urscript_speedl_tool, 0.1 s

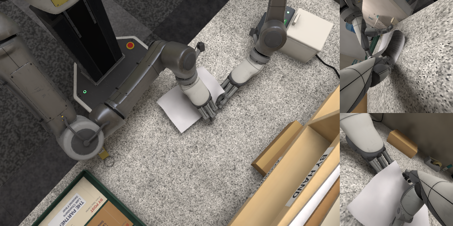R 85 934 275, -9 99 12, 63 15 -76, 104, tips 6 -36 117, 25 137 116, 7 138 117, -12 139 113. L 246 960 310, 21 93 -31, 87 -3 50, 39, tips 31 -105 101, 29 -156 104, 5 -164 113, -19 -156 105. Camera 953, -1 97 23, 100 1 0

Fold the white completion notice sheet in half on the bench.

speedl(in_tool([0.006, -0.020, 0.013, 0.00, 0.00, 0.00]), a=5) # right
rq_move(0) # right
set_thumb([0.000, 0.000, 0.000]) # right
set_index([0.000, 0.000, 0.000]) # right
set_middle([0.000, 0.000, 0.000]) # right
set_ring([0.000, 0.000, 0.000]) # right
speedl(in_tool([0.000, 0.000, 0.000, 0.00, 0.00, 0.00]), a=5) # left
rq_move(153) # left
set_thumb([-0.010, 0.011, 0.010]) # left
set_index([0.000, 0.000, 0.000]) # left
set_middle([0.000, 0.000, 0.000]) # left
set_ring([0.000, 0.000, 0.000]) # left
